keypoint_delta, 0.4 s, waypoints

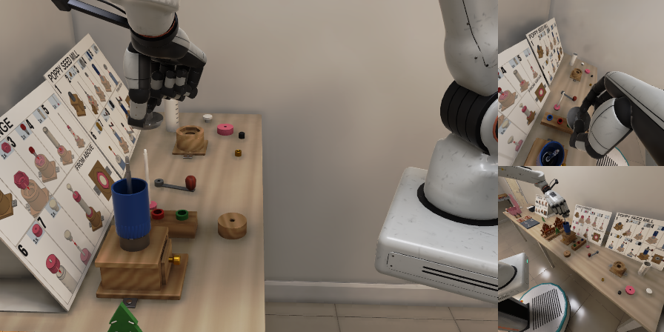R -165 321 804, -17 98 8, 16 -5 99, 8, tips 25 46 154, 25 85 156, 9 64 89, -14 61 79, -31 59 72. Base. Camera 606, 1 45 89, 100 -2 0

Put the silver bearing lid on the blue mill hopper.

R478518442502499505499500490t501508497i501492497m500500500r500500500l501500500
